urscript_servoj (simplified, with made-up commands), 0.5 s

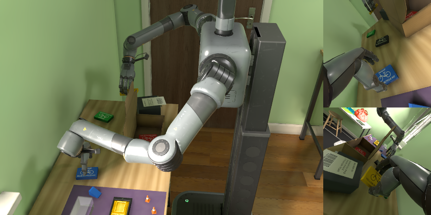R joints 35 82 -51 109 129 -53 -77, 466 -228 129, 2 19 -98, 1 98 19, 50, tips 17 11 124, 26 79 125, 6 77 125, -15 74 121. L joints 31 53 -37 88 93 -65 -61, 563 237 62, 1 0 -100, -17 99 -1, 75, tips 17 -1 124, 28 -92 125, 6 -93 125, -17 -93 121. Torso joints 719. Base. Camera 161 1159 995, 8 -82 -57, -100 -10 0
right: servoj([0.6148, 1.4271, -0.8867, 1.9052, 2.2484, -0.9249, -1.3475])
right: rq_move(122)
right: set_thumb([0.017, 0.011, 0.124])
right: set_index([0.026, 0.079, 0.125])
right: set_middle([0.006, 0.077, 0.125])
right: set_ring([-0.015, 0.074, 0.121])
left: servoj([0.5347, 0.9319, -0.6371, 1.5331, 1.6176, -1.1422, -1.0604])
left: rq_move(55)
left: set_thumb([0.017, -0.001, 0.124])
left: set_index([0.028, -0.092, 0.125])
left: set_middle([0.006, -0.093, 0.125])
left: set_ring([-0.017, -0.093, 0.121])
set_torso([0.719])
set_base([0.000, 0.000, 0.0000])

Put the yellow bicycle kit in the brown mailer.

right: servoj([0.4582, 1.6193, -0.8300, 2.2216, 2.3694, -0.9745, -1.5579])
right: rq_move(162)
right: set_thumb([0.018, 0.028, 0.122])
right: set_index([0.026, 0.071, 0.124])
right: set_middle([0.006, 0.068, 0.123])
right: set_ring([-0.015, 0.074, 0.120])
left: servoj([0.5340, 0.9303, -0.6378, 1.5296, 1.6168, -1.1405, -1.0638])
left: set_index([0.027, -0.092, 0.125])
left: set_ring([-0.017, -0.092, 0.121])
set_torso([0.720])
set_base([0.000, 0.000, -0.0002])
